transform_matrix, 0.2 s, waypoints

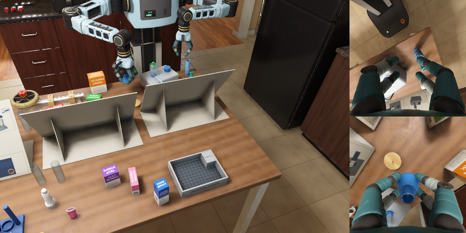R 460 -295 987, 1 0 -100, -76 -65 -1, 26, tips 20 -20 131, 19 22 130, -19 23 131, -19 -22 131. L 341 77 1011, 0 0 -100, 52 86 0, 34, tips 19 25 131, 19 -25 131, -19 -25 131, -19 25 130. Base. Camera 1576 -543 1731, -68 32 -66, 40 91 3
right matrix: 0.650 -0.760 0.009 0.460 -0.760 -0.650 -0.001 -0.295 0.006 -0.006 -1.000 0.987; gripper: 0.026; thumb: 0.020 -0.020 0.131; index: 0.019 0.022 0.130; middle: -0.019 0.023 0.131; ring: -0.019 -0.022 0.131
left matrix: -0.856 0.517 0.002 0.341 0.517 0.856 -0.003 0.077 -0.003 -0.002 -1.000 1.011; gripper: 0.034; thumb: 0.019 0.025 0.131; index: 0.019 -0.025 0.131; middle: -0.019 -0.025 0.131; ring: -0.019 0.025 0.130
base: 0.000 0.000 0.000

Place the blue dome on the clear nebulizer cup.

right matrix: 0.800 -0.600 0.007 0.454 -0.600 -0.800 0.002 -0.281 0.005 -0.006 -1.000 1.001; gripper: 0.011; thumb: 0.019 -0.007 0.127; index: 0.019 0.000 0.122; middle: -0.019 0.000 0.122; ring: -0.019 0.001 0.122
left matrix: -0.856 0.517 0.002 0.341 0.517 0.856 -0.005 0.077 -0.004 -0.003 -1.000 1.011; thumb: 0.018 0.026 0.131; index: 0.019 -0.025 0.130
